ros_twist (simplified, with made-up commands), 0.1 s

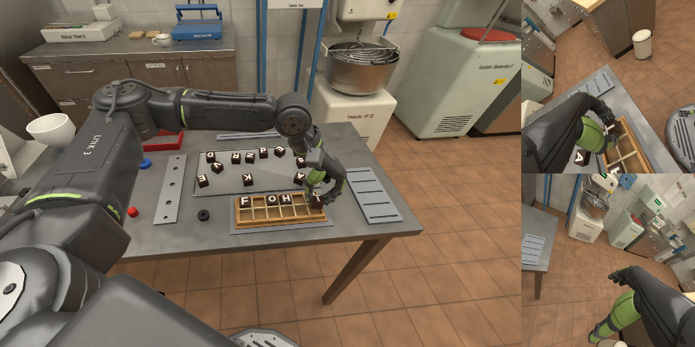R 391 -413 348, 0 0 -100, 100 0 0, 96, tips 15 -12 123, 21 106 124, 4 106 125, -13 107 122, -28 104 102. L 438 51 65, -19 4 -98, -52 84 14, 24, tips 15 -26 125, 24 -64 126, 7 -65 126, -10 -42 58, -22 -41 53. Base. Head 27 47. Camera 94 34 484, 61 31 -73, 45 -89 0

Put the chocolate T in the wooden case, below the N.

right_twist: {linear: {x: 0.000, y: 0.000, z: 0.000}, angular: {x: 0.00, y: 0.00, z: 0.00}}
right_gripper: {position: 0.096}
right_thumb: {thumb_x: 0.000, thumb_y: 0.000, thumb_z: 0.000}
right_index: {index_x: 0.000, index_y: 0.000, index_z: 0.000}
right_middle: {middle_x: 0.000, middle_y: 0.000, middle_z: 0.000}
right_ring: {ring_x: 0.000, ring_y: 0.000, ring_z: 0.000}
right_little: {little_x: 0.000, little_y: 0.000, little_z: 0.000}
left_twist: {linear: {x: 0.000, y: 0.000, z: 0.000}, angular: {x: 0.00, y: 0.00, z: 0.00}}
left_gripper: {position: 0.009}
left_thumb: {thumb_x: 0.000, thumb_y: 0.000, thumb_z: 0.000}
left_index: {index_x: 0.000, index_y: 0.000, index_z: 0.000}
left_middle: {middle_x: 0.000, middle_y: 0.000, middle_z: 0.000}
left_ring: {ring_x: 0.000, ring_y: 0.000, ring_z: 0.000}
left_little: {little_x: 0.000, little_y: 0.000, little_z: 0.000}
cmd_vel: {linear: {x: 0.000, y: 0.000}, angular: {z: 0.00}}
head: {pan: 0.00, tilt: 0.00}
